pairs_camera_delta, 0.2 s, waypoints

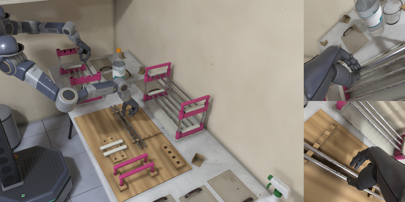R -145 78 1594, -31 83 45, 81 -2 59, 27, tips 15 26 124, 24 68 126, 6 68 125, -10 40 66, -22 39 59. L -463 -283 1833, -24 83 50, -82 10 -56, 8, tips 14 -33 125, 24 -56 126, 7 -58 126, -10 -40 64, -21 -39 57. Base. Camera 1868, 6 -79 -61

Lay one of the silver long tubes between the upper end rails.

R: position x=+11 y=+22 z=+6 rotation rx=+0.4 ry=+0.4 rz=-0.7 grip=-1 thumb thumb_x=+0 thumb_y=+0 thumb_z=+0 index index_x=+0 index_y=+0 index_z=+0 middle middle_x=+0 middle_y=+0 middle_z=+0 ring ring_x=+0 ring_y=+0 ring_z=+0 little little_x=+0 little_y=+0 little_z=+0 | L: position x=+0 y=-1 z=+0 grip=-8 thumb thumb_x=+1 thumb_y=-11 thumb_z=-3 index index_x=-1 index_y=+7 index_z=-2 middle middle_x=+0 middle_y=+4 middle_z=-2 ring ring_x=+0 ring_y=+0 ring_z=-3 little little_x=+1 little_y=+0 little_z=-2 | base forward=+0 left=+0 turn_left=+0.0
